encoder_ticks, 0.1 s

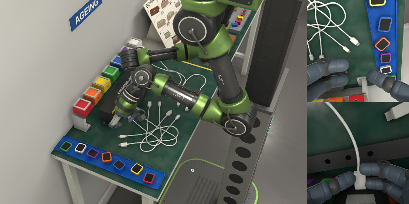R joints -36 8 80 -36 -111 -62, 423 -48 30, -1 -5 -100, -3 100 -5, 7, tips 0 -11 127, 12 10 128, -12 15 130. L joints 3 -32 139 -34 -82 -109, 314 286 173, 19 -6 -98, 29 96 0, 25, tips 0 22 130, 12 -21 131, -12 -21 131. Torso joints 777. Base. Camera -217 1102 1292, 31 -62 -72, -90 -44 0
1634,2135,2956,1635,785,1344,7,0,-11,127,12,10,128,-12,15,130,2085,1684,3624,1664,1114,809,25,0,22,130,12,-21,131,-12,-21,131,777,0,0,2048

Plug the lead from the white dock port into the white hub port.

1634,2136,2956,1637,780,1351,13,0,-19,129,12,18,130,-12,18,130,2086,1682,3626,1664,1115,810,25,0,22,130,12,-21,131,-12,-21,131,777,0,0,2048
